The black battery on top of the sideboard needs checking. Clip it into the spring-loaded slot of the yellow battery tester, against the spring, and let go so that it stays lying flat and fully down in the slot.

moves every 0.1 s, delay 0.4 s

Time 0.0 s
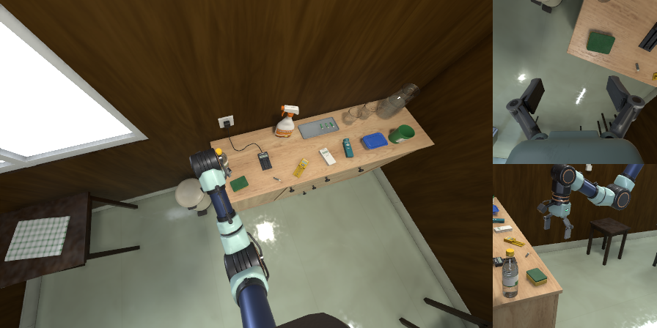C569 R466663295499600502577500564096e494629227

hold
B500498502
B500492506
B499484513
B499476520
B499468527
B499460534
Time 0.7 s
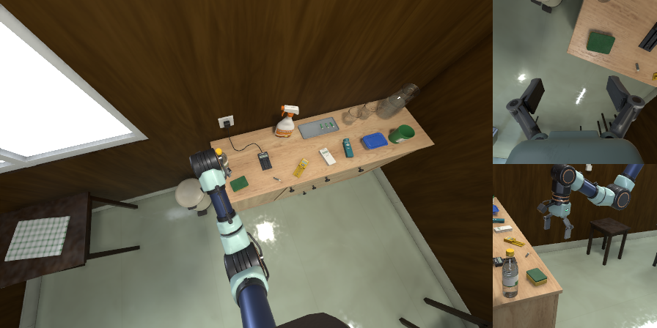C569 R466663295499600502577500564096e494629227

B499453540
B499448544
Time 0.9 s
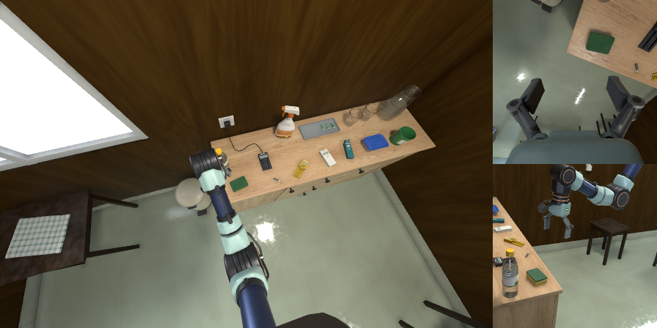C569 R466663295499600502577500564096e494629227

B500442549
B500436554
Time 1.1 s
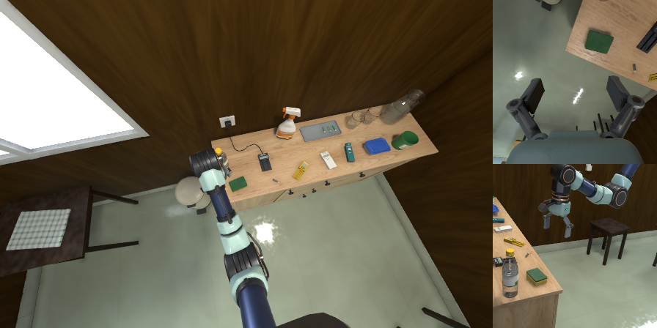C569 R466663295499600502577500564096e494629227

B500433557
B500430559
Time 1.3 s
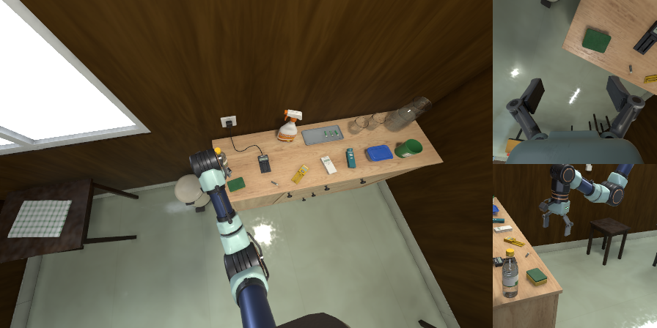C569 R466663295499600502577500564096e494629227

B500427562
B500425563
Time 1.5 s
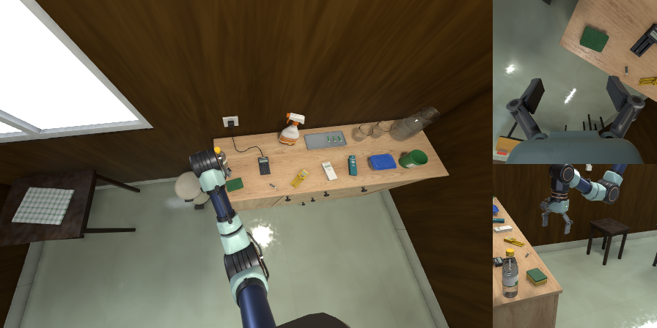C569 R466663295499600502577500564096e494629227

B501424565
B501424564
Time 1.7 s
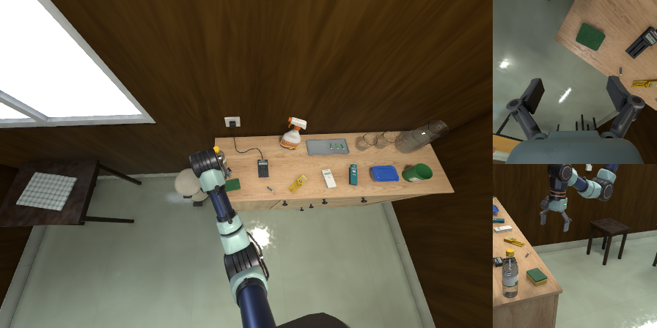C569 R466663295499600502577500564096e494629227

B500427562
B500428561
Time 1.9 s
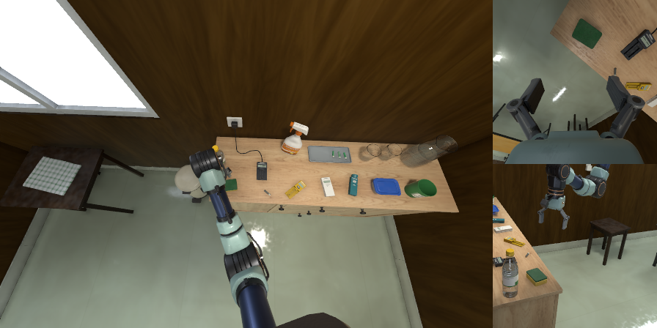C569 R466663295499600502577500564096e494629227

B500432558
B500434555
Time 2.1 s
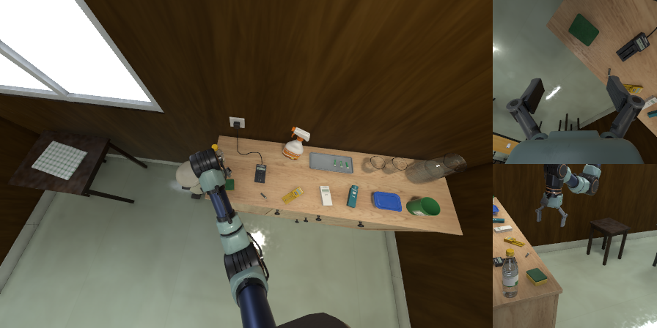C569 R466663295499600502577500564096e493629227

B500440551
B500444547
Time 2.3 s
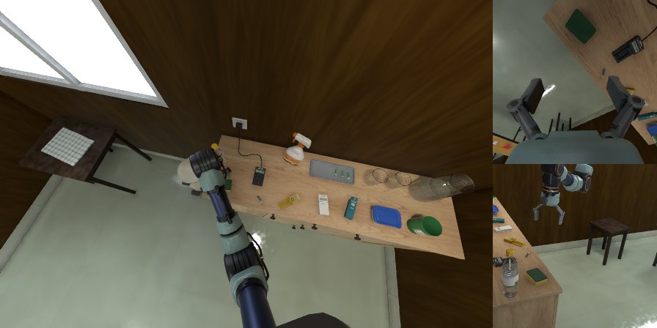C569 R466663295499600502577500564096e494629227

B499451542
B499458535
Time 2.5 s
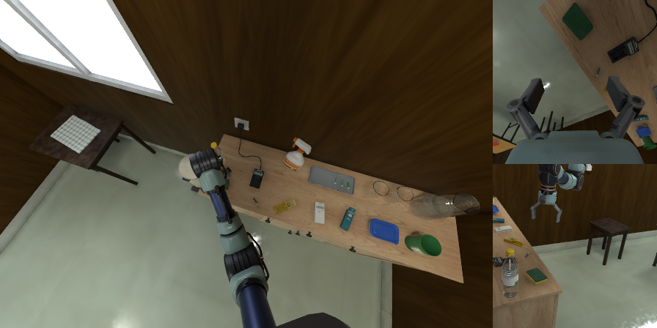C569 R466663295499600502577500564096e494629227

B499464531
B499472524
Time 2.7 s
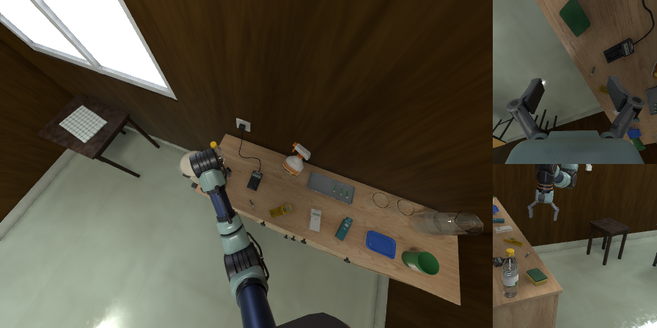C569 R466663295499600502577500564096e494629227

B499480517
B500489509
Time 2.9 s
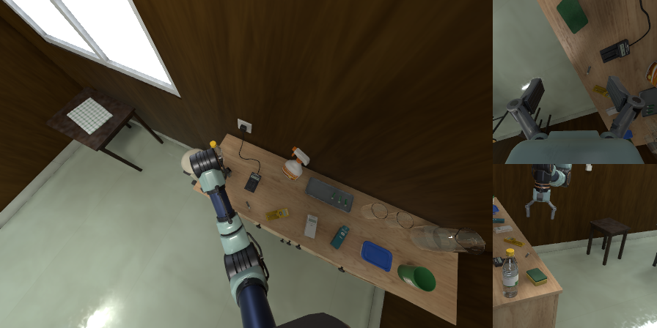C569 R466663295499600502577500564096e494629227

hold
hold
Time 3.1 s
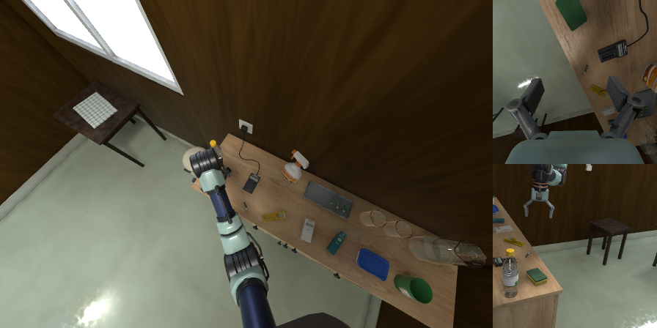C569 R466663295499600502577500564096e494629227

hold
hold
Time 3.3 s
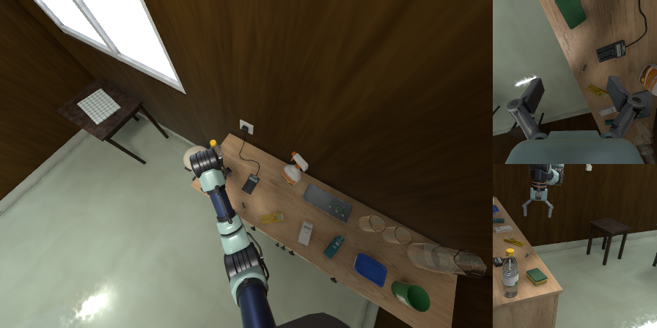C569 R466663295499600502577500564096e494629227

R504506497502501502500
R509513493505503504500
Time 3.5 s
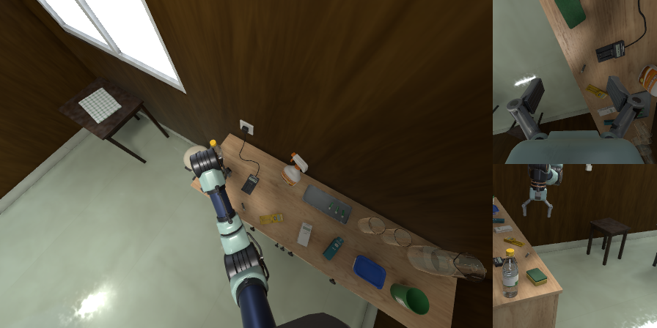C569 R466663295499600502577500564096e494629227

R518525487509505507500
R523533483512506509500
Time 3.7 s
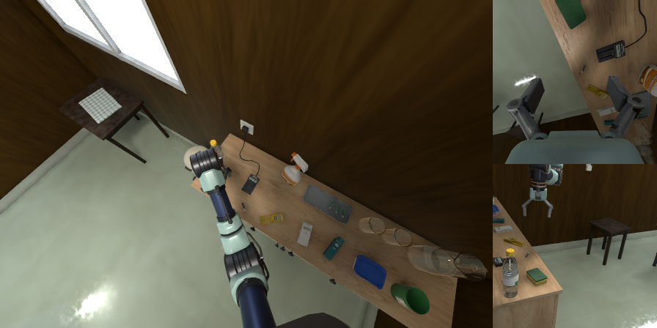C569 R466663295499600502577500564096e494629227

R526539481513507509500
R526540481513507509500
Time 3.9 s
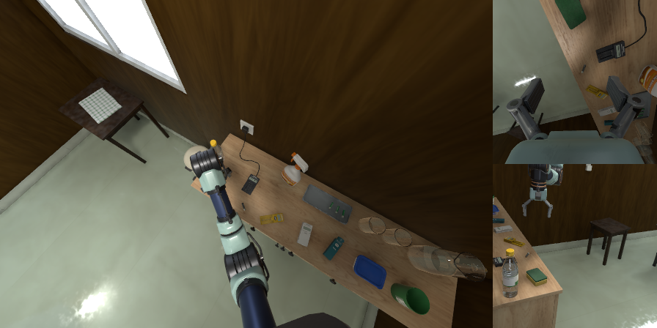C569 R466663294498600503577500563096e494630226

R526542482514507509500
R525542482514507508500
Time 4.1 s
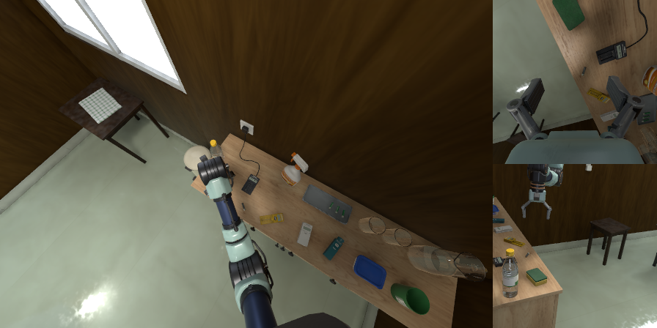C569 R469668292494599508579500561096e498633219

R523541483514507507500
R522540484514507507500
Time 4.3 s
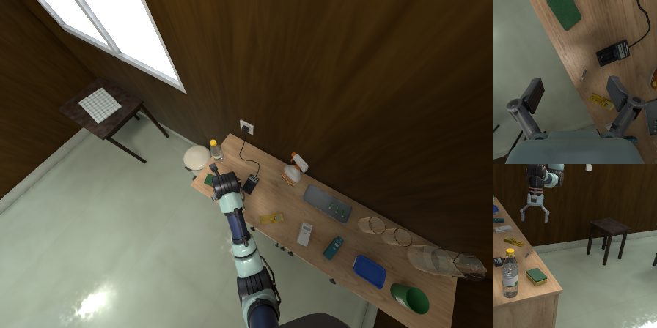C569 R475675288488598517582500557096e503637207

R521540485514506507500
R519539487514506506500
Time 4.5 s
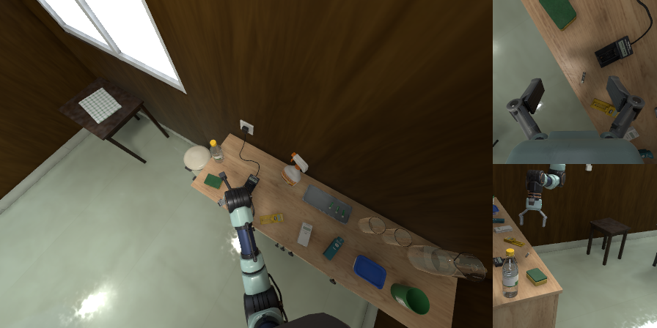C569 R480684285483595527585501553096e507639195

R517539488515507506500
R515536490515507506500
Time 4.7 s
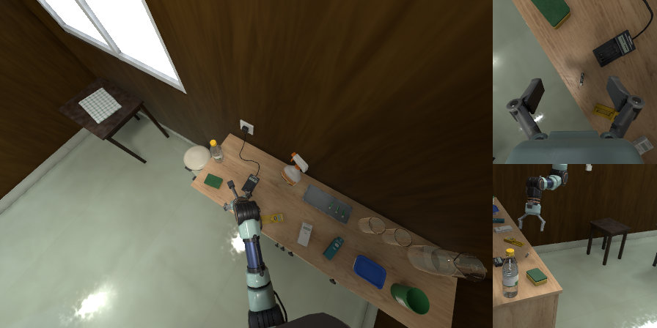C569 R485692281479591536587501549096e509639185

R511527493511505504500
R508518495507504502500
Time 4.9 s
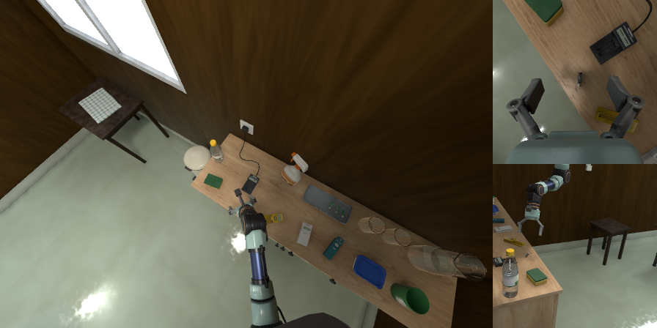C569 R489701278476586545589501545096e510638177

R503508498504502501500
hold
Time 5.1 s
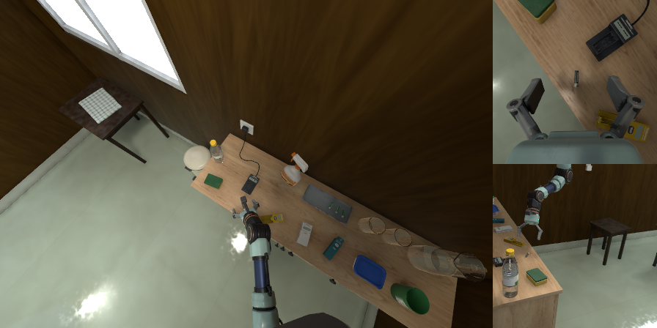C569 R492709276475580554591501541096e509637172

hold
hold
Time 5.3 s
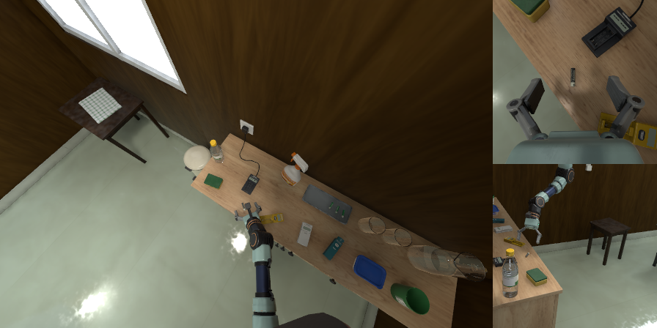C569 R495715274474574562593501538096e508637170

R496508502500501500460
R493515504500501499460
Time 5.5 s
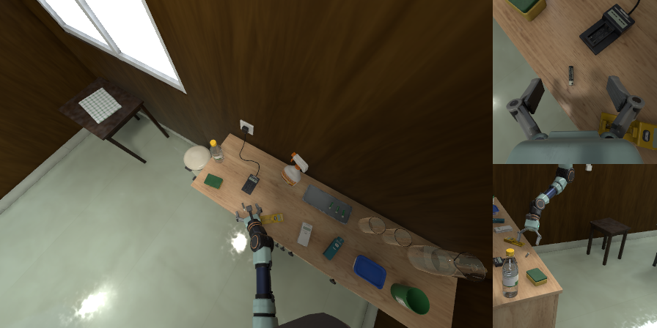C569 R496717274475572564593500536096e508637170

R492519505500501499460
R493518504500501500460
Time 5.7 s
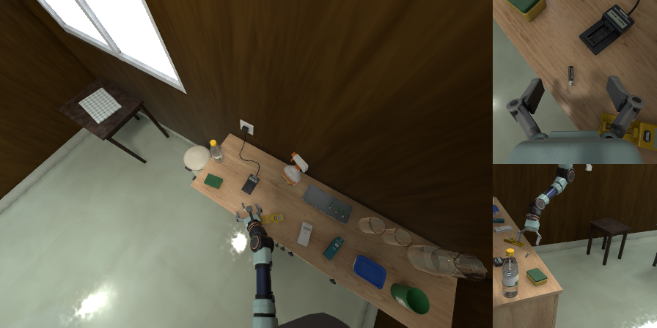C569 R496717274475572565593500536096e508637170

R496516502500500500460
R499512501500500500471
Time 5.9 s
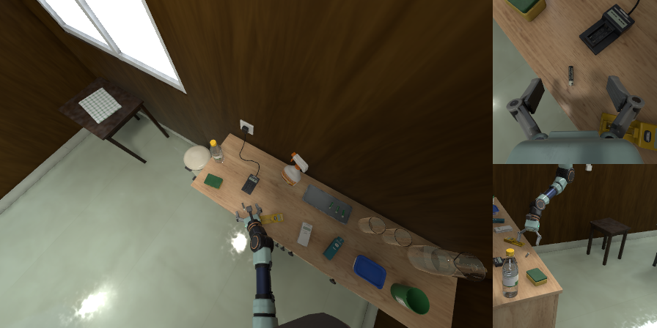C569 R495718274475572565593500536094e508637170

R500508500
R500505500
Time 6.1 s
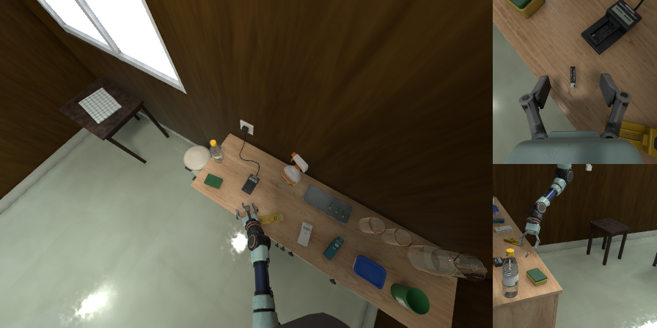C569 R493722275476572565594499535071e509638173

hold
hold
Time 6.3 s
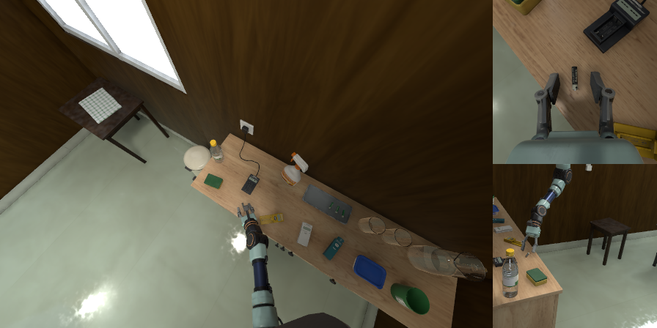C569 R492725276476572565594500535042e510638176

hold
R500500500499500500472
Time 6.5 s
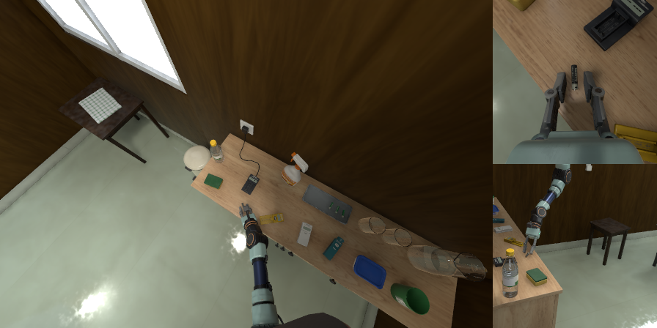C569 R492727276476572565594500535028e509638177

hold
R500500500500500500500
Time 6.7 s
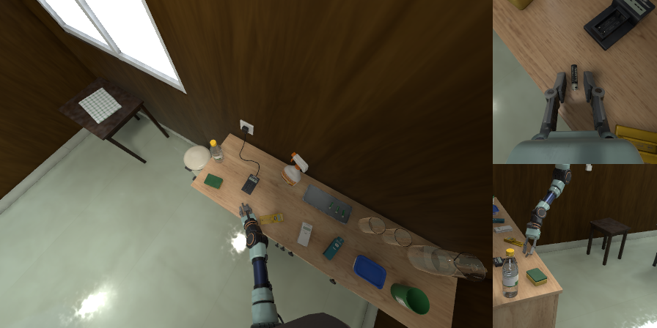C569 R492728276476572565594500535028e509638178

hold
hold
hold
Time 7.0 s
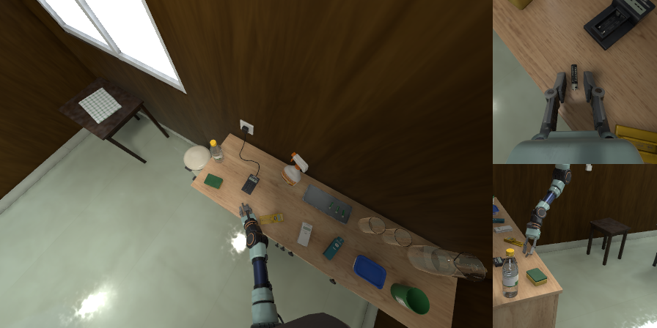C569 R492728276476572565594500535028e509638178

hold
hold
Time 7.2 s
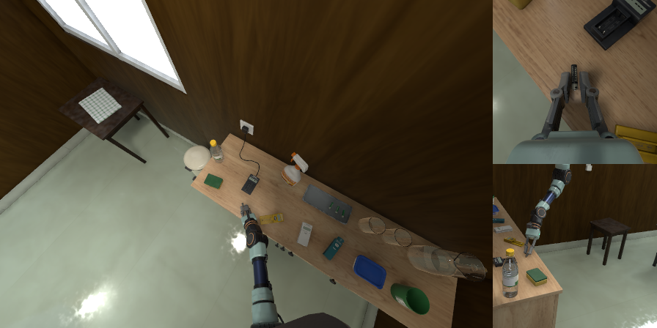C569 R492728276476572565594500535010e509638178

hold
hold
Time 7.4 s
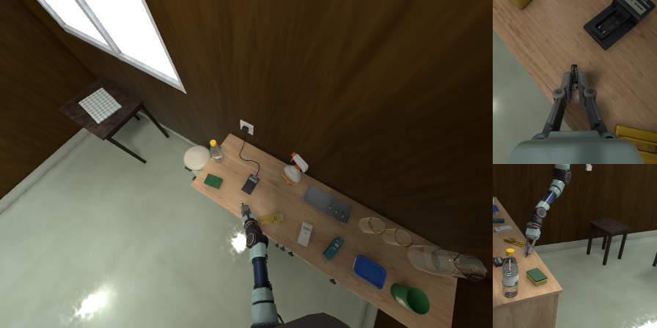C569 R492728276476572565594500535009e509638178

R500494500500497500500
R502487499500494500500
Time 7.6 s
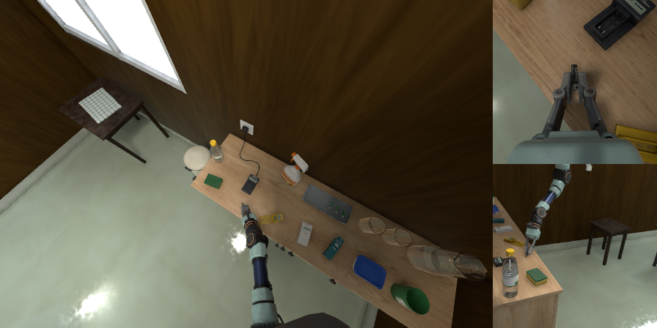C569 R492728276476572565594500535009e509638178

R507481498499488500500
R512480496498482499500
R516481494498478499500
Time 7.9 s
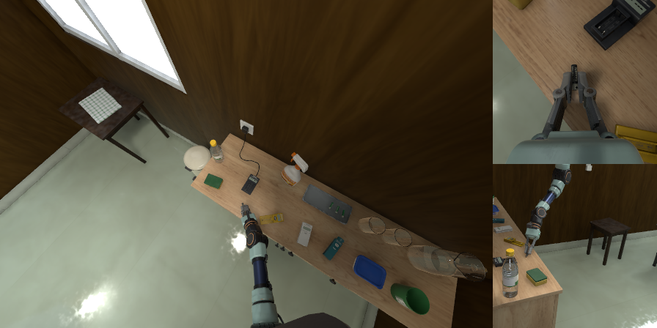C569 R492728276476572565594500535009e509638178

R518484493498476498500
R522488492497473498500
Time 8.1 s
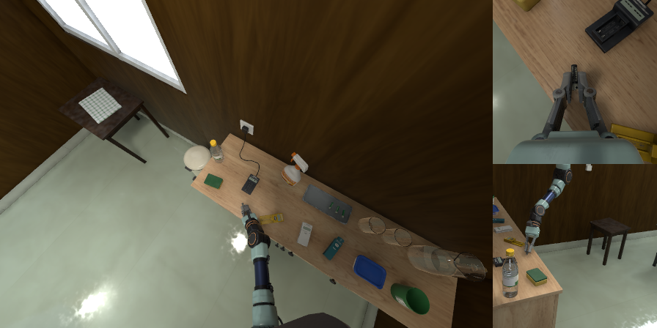C569 R493724275473572563592500540009e509638176

R525491491496471496500
R528494490495470495500
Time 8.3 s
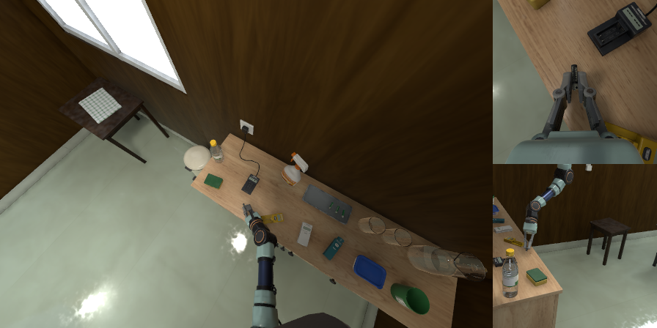C569 R496720274465574558585500552009e507638175

R530496488495468494500
R531499489495467493500
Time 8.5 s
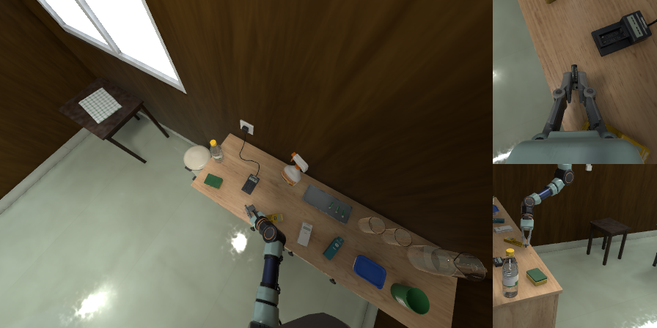C569 R500717272456575550575499566009e506638177

R532501489496466492500
R532504489497467491500
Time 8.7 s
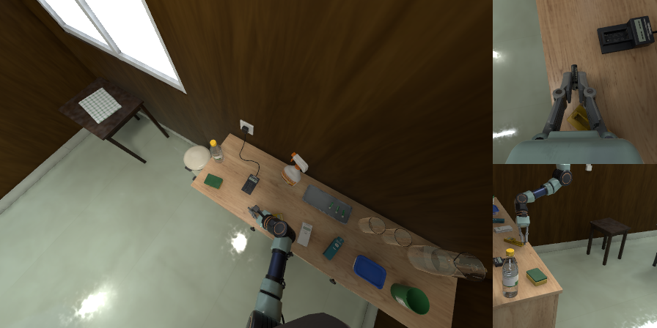C569 R505715270449577539560499580009e506639182

R531507488498469491500
R524509491498475492500
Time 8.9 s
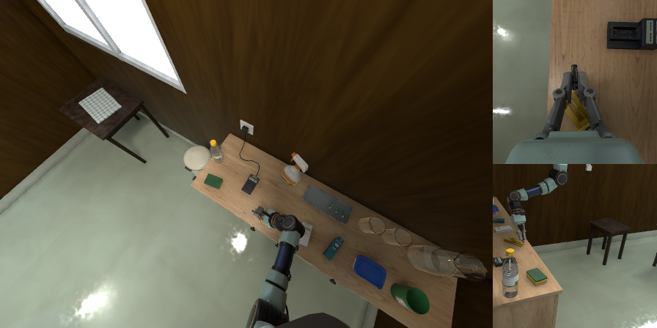C569 R511715268446580525541499591009e509639189

R516508495499483494500
R507505498499491497500
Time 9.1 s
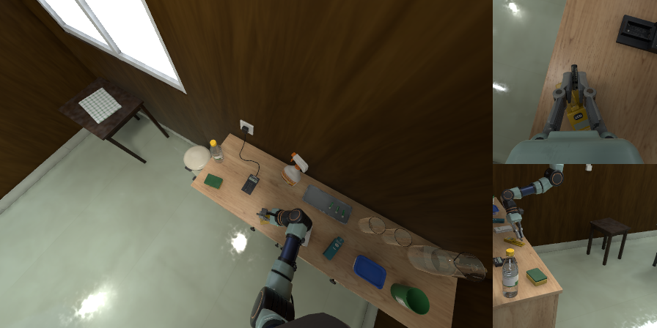C569 R517715266446583511518499598009e513639196

R503502499
hold
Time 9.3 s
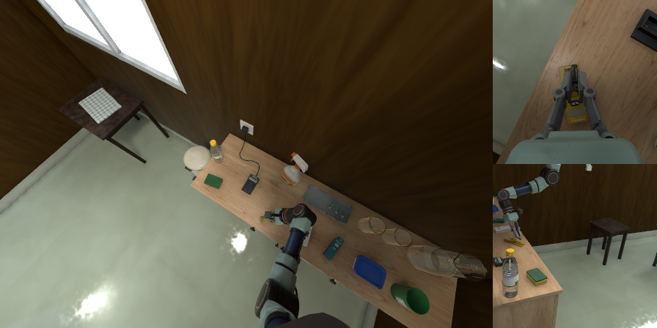C569 R523717263450586500498499600009e516638201

hold
R499506500501502499500
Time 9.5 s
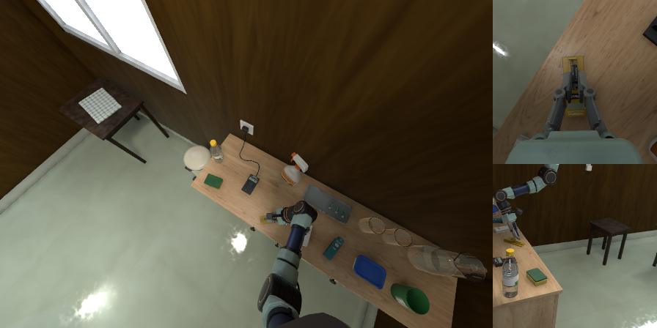C569 R526718263453588494488500599009e518637204

R498511499502503499500
R497512498
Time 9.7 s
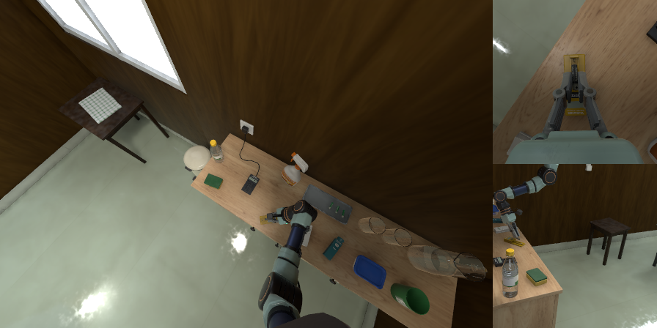C569 R526718262453588493486501599009e518637205

R498510499
R498507500
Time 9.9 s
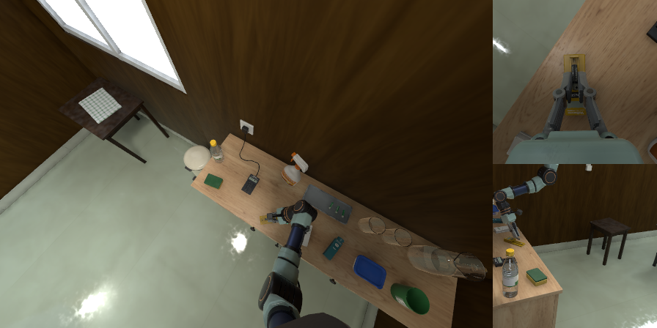C569 R526718262453588493486500599009e518637205

R498503500
R498501500
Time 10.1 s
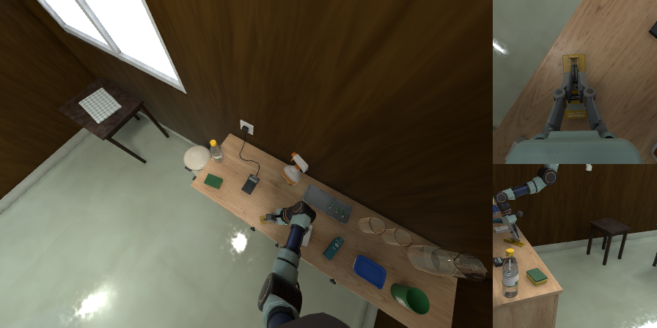C569 R526721262454589495489499599009e518637205

R498500500500500501500
R499501500500500502500
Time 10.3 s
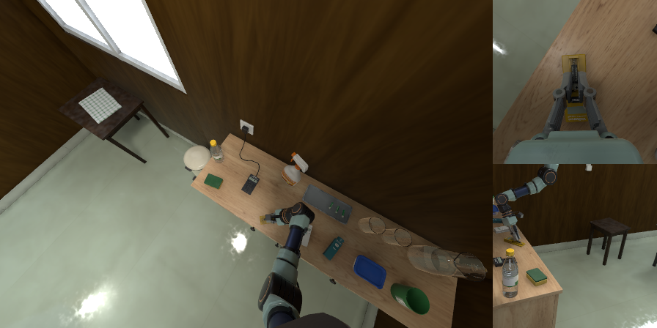C569 R525723262454589496489499599009e518637205

R500501500499500503500
hold
